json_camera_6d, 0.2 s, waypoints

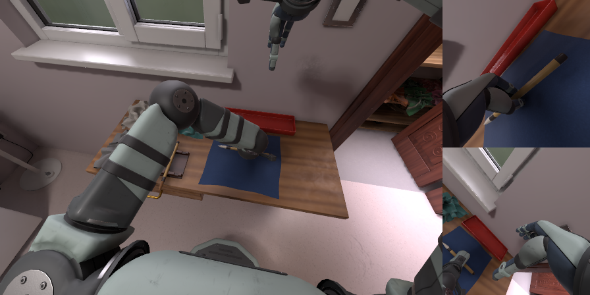R 114 -209 378, 0 57 82, 17 -81 56, 81, tips 13 -10 103, 18 89 104, 3 90 105, -11 90 102. L 104 22 712, 0 57 82, -7 82 -56, 0, tips 12 -36 103, 18 -42 105, 3 -41 104, -10 -44 102. Base. Head 10 55. Camera 1410, 0 -57 -82
{"right": {"position": [0.114, -0.209, 0.378], "rotation": [-0.985, -0.142, 0.101, 0.175, -0.808, 0.563], "gripper": 0.081, "thumb": [0.013, -0.010, 0.103], "index": [0.018, 0.089, 0.104], "middle": [0.003, 0.090, 0.105], "ring": [-0.011, 0.090, 0.102]}, "left": {"position": [0.104, 0.022, 0.712], "rotation": [0.998, 0.055, -0.041, -0.068, 0.823, -0.564], "gripper": 0.000, "thumb": [0.012, -0.036, 0.103], "index": [0.018, -0.042, 0.105], "middle": [0.003, -0.041, 0.104], "ring": [-0.010, -0.044, 0.102]}, "base": [0.000, 0.000, 0.000], "head": [0.175, 0.961]}

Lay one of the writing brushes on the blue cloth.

{"right": {"position": [0.114, -0.210, 0.378], "rotation": [-0.985, -0.142, 0.101, 0.175, -0.809, 0.562], "gripper": 0.081, "thumb": [0.013, -0.010, 0.103], "index": [0.018, 0.089, 0.104], "middle": [0.003, 0.090, 0.105], "ring": [-0.011, 0.090, 0.102]}, "left": {"position": [0.104, 0.021, 0.711], "rotation": [0.998, 0.055, -0.040, -0.068, 0.823, -0.564], "gripper": 0.007, "thumb": [0.013, -0.028, 0.103], "index": [0.018, -0.051, 0.105], "middle": [0.003, -0.052, 0.105], "ring": [-0.011, -0.053, 0.103]}, "base": [0.000, 0.000, 0.000], "head": [0.175, 0.961]}
